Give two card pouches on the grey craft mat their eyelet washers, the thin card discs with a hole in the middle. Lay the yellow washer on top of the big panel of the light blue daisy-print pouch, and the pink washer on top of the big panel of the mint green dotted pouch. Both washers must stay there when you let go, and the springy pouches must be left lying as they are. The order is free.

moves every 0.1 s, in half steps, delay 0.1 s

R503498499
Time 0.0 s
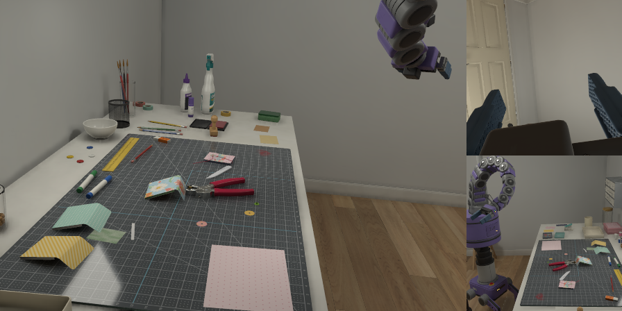C521 R631536532564537567426508567094e589469450

B504499504
R501498498 B513498516
B524496532
B536495546
B545494557
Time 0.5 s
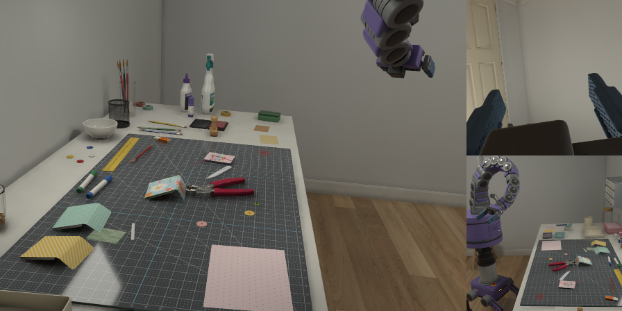C521 R612536534558537572420508560094e577469449

B552493566
B555493570
B555493570
B552494566
B546494558
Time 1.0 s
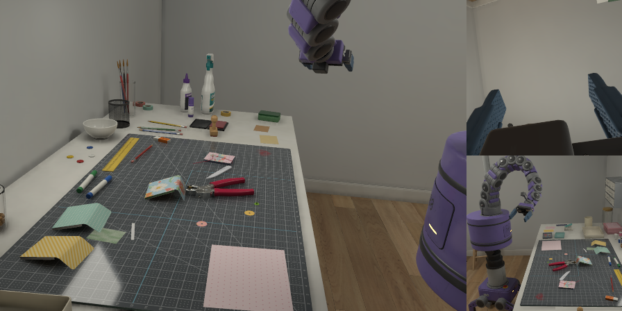C521 R556537533538537584408509538094e544469440

B537495547
B526496533
B514498517
hold
hold
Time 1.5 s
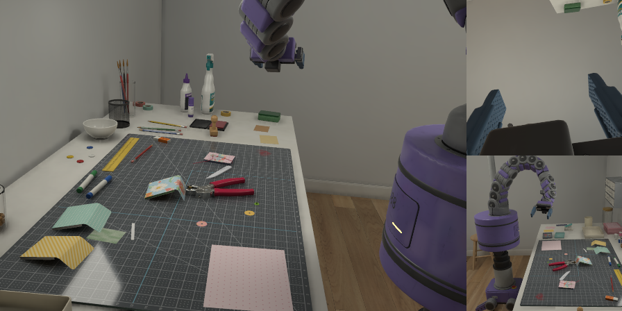C521 R534536527529537588404509528094e531469434

hold
hold
R497522492495506506460
R493548481491514516460
R486576469485522524460
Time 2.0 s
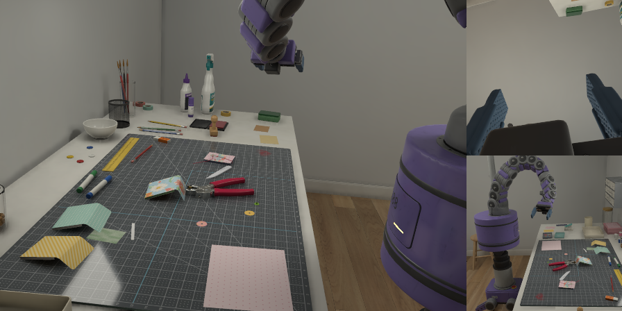C521 R533542525532542585406505533081e529470437

R483594461479528530460
R485604456477534531468
R485606451477538531500
R485602447478542529500
R487602443478546529500
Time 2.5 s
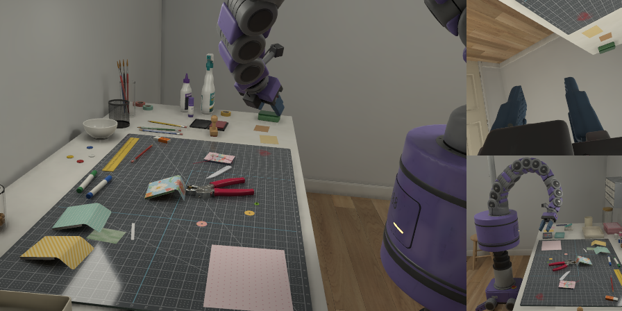C521 R528569513542566563422490562040e521477449

R483602441478552529500
R486600440477556527500
R484598440478562525500
R481596441479564521500
R479590446480566519500
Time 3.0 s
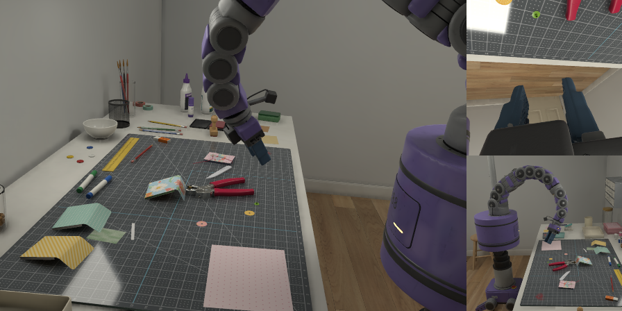C521 R522597497548585523469491595040e515491466

R482578454484562517500
R486556469488548512500
R492534479492532507500
R497514488496516505500
hold
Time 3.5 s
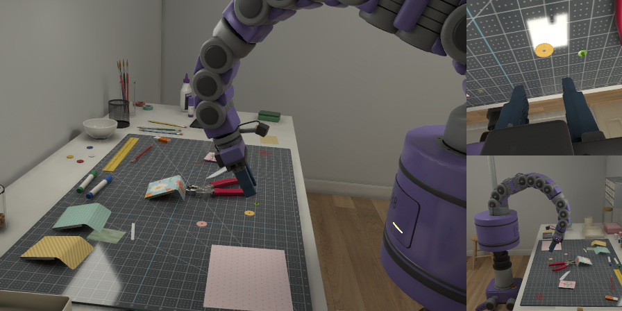C521 R519611490544590497507500600040e514502477

hold
hold
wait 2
R502494496
hold
hold
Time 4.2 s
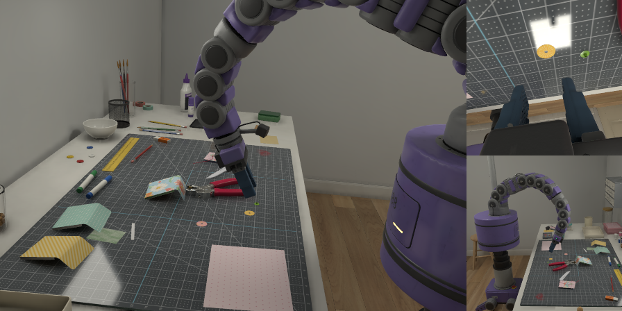C521 R519611489544590497507500600040e515501477

hold
R504508500500500500470
R505520503
R506530505
R506534505
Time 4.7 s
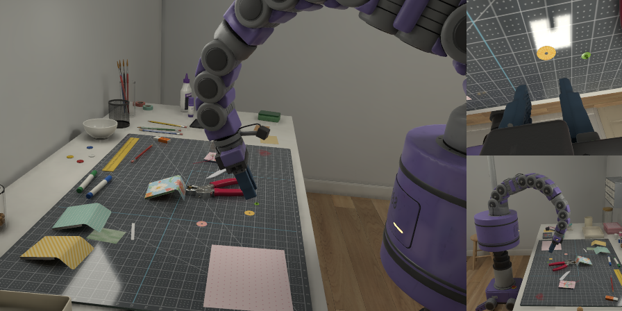C521 R519614490544590497507500600025e514505478

R507534503
R505532503
R504526502
R502520501
R503514499
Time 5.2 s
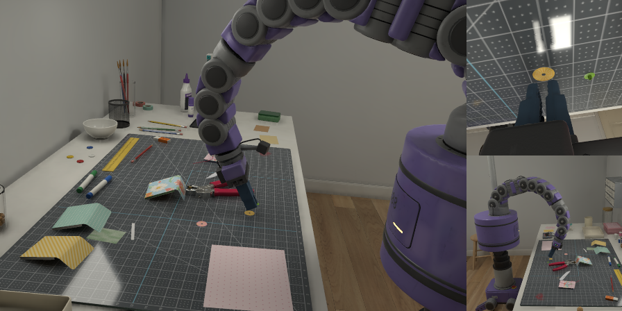C521 R520623491544590496507500600010e514513479

R503508497
R503502497
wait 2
R503498499
R503500499
R501502498
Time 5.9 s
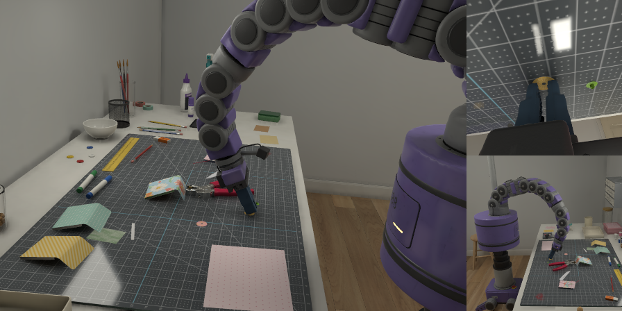C521 R520625491544590497507500600010e513515479

R501504498
hold
hold
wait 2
R503504497
R505504498
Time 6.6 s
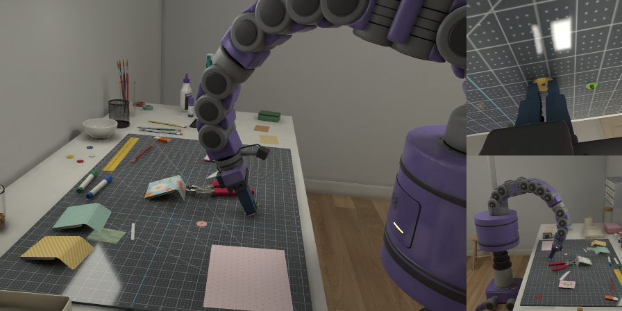C521 R520625491544590497507500600010e513515479

R510502498
R512502497
R514504498
R512504497
R512504497
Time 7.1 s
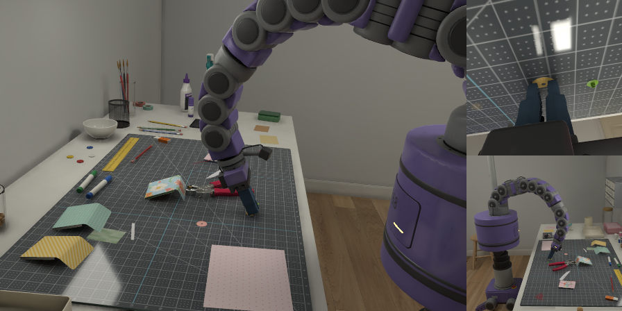C521 R522625491543590497507500600010e514514480

R512502499
R512502499
R512502499
R512504499
R512504499
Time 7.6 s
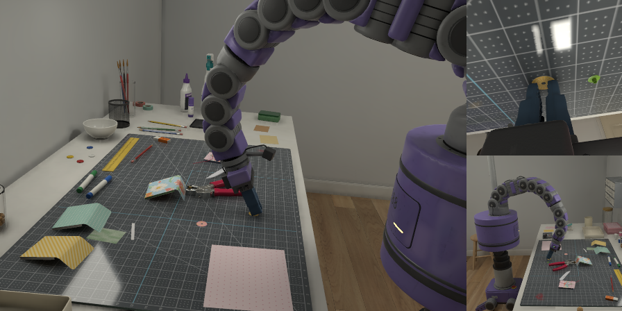C521 R524625491543590497507500600010e515514480

R512504499
R513502500
R513502500
R512504499
R512502499
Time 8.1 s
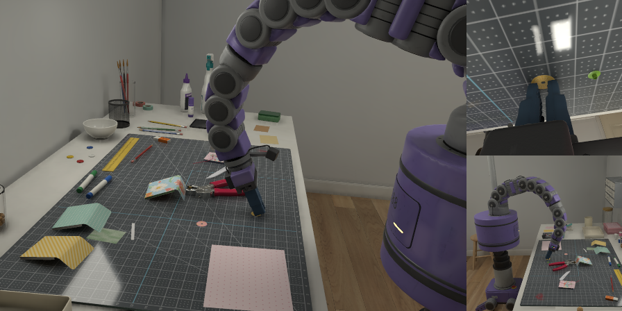C521 R526625491543590497507500600010e516513481

R512502497
R512502497
R512502499
R512502499
R512502499
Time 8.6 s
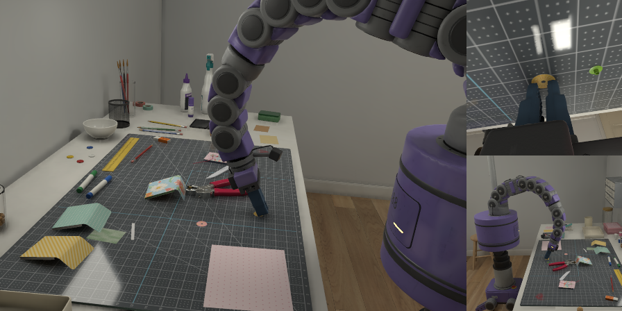C521 R528625490543590497507500600010e517513481

R512502499
R511502501
R511502501
R511502501
R512502499
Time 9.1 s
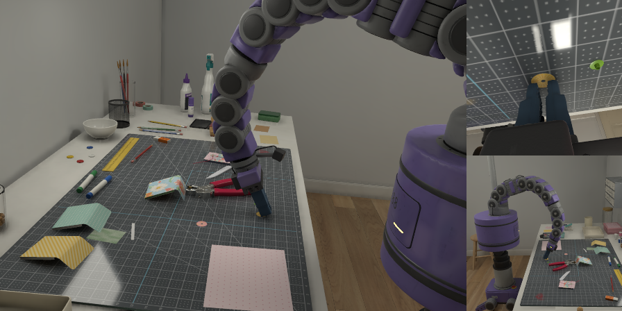C521 R530625490543590497507500600010e518512482

R512502499
R512502499
R510502498
R510502498
R512502499
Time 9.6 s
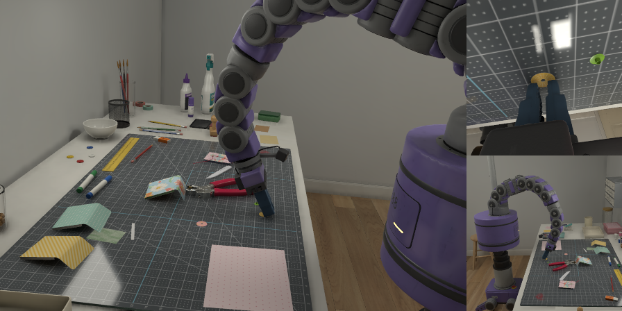C521 R532625490543590497507500600010e518512482

R512502499
R512504497
R510504498
R512502497
R512502499
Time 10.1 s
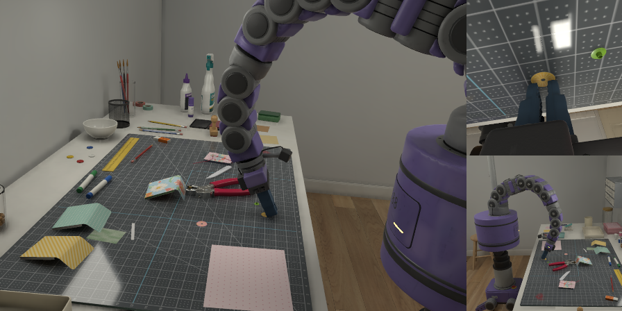C521 R534625490543590497507500600010e519511482

hold
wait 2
R503496499
R503492499
R493492501
R486494502
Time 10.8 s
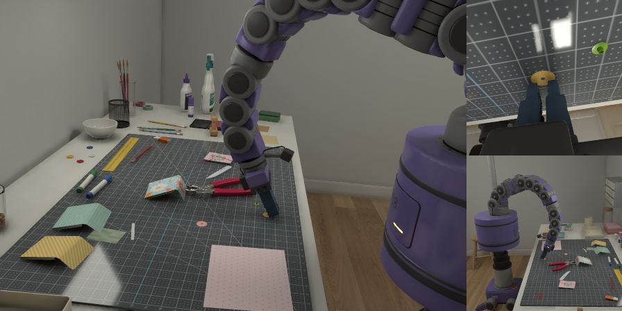C521 R534625490544590496507500600010e520511482

R488502501
R496506498
R502504496
hold
hold
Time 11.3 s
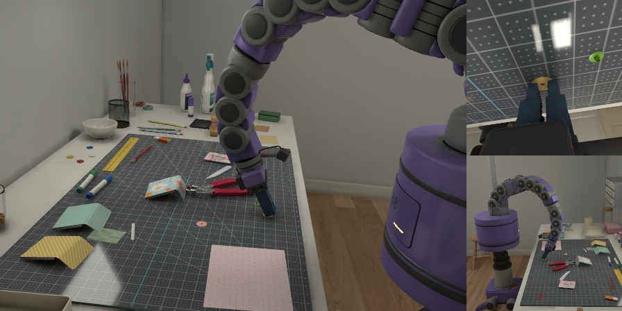C521 R532625491544590497507500600010e519512482

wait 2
R502502496
R506502496
R508502497
R511502496
R512502497
R514504498
R512504497
